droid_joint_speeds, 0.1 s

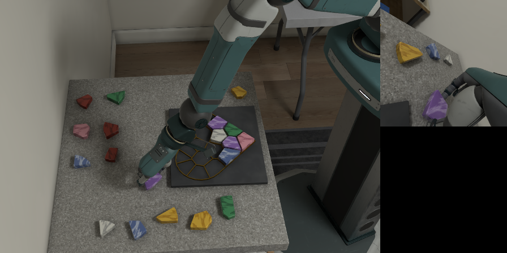R joints 2 58 100 -19 -27, 655 -22 30, 10 -28 -96, 94 33 0, 27, tips 15 17 124, 16 74 125, 6 45 63. Torso joints 787. Base. Camera 830 651 1063, -25 -59 -77, -92 39 0

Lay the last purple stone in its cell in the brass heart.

[-0.01, -0.54, 0.53, 0.36, 0.10, 0.87, 0.000, 0.000, 0.000, 0.000, 0.000, 0.000, 0.000, 0.000, 0.000, -0.001, 0.000, 0.000, 0.00]
